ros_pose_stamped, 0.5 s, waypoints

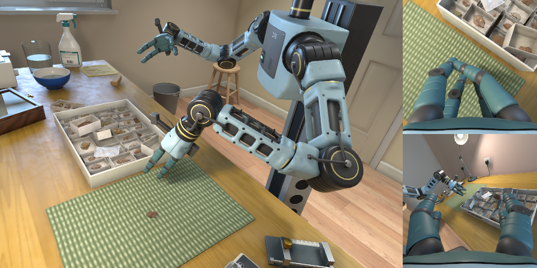R 500 -117 249, 15 98 -13, 92 -18 -36, 112, tips 19 -66 131, 19 66 131, -19 66 131, -19 -66 131. L 450 336 80, 45 -16 -88, -35 -94 -1, 0, tips 19 -21 124, 19 -30 139, -19 -14 140, -19 11 140. Camera 409 887 531, -9 -84 -53, -99 4 10
right_pose: {position: {x: 0.4997, y: -0.1173, z: 0.2486}, orientation: {x: -0.649, y: -0.378, z: -0.413, w: 0.516}}
right_gripper: {position: 0.1117}
right_thumb: {thumb_x: 0.0186, thumb_y: -0.0658, thumb_z: 0.1312}
right_index: {index_x: 0.0186, index_y: 0.0657, index_z: 0.1312}
right_middle: {middle_x: -0.0186, middle_y: 0.0657, middle_z: 0.1312}
right_ring: {ring_x: -0.0186, ring_y: -0.0657, ring_z: 0.1312}
left_pose: {position: {x: 0.4500, y: 0.3355, z: 0.0803}, orientation: {x: 0.953, y: -0.176, z: 0.242, w: 0.039}}
left_gripper: {position: 0.0000}
left_thumb: {thumb_x: 0.0186, thumb_y: -0.0207, thumb_z: 0.1243}
left_index: {index_x: 0.0186, index_y: -0.0303, index_z: 0.1394}
left_middle: {middle_x: -0.0186, middle_y: -0.0144, middle_z: 0.1405}
left_ring: {ring_x: -0.0186, ring_y: 0.0108, ring_z: 0.1398}

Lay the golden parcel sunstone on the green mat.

right_pose: {position: {x: 0.4997, y: -0.1173, z: 0.2485}, orientation: {x: -0.649, y: -0.378, z: -0.413, w: 0.515}}
left_pose: {position: {x: 0.4315, y: 0.4037, z: 0.0464}, orientation: {x: 0.965, y: -0.094, z: 0.244, w: 0.014}}
left_thumb: {thumb_x: 0.0186, thumb_y: -0.0269, thumb_z: 0.1181}
left_index: {index_x: 0.0186, index_y: -0.0225, index_z: 0.1396}
left_middle: {middle_x: -0.0186, middle_y: 0.0034, middle_z: 0.1355}
left_ring: {ring_x: -0.0186, ring_y: -0.0061, ring_z: 0.1348}
